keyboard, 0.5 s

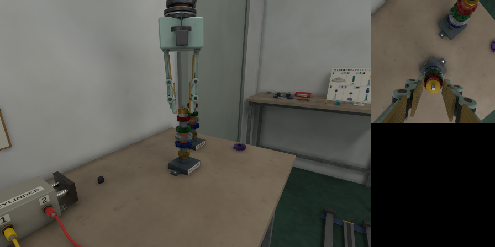R -12 130 604, 0 100 0, 100 0 7, 40. Camera 351, -1 30 95, 100 2 0

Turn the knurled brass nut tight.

> x40
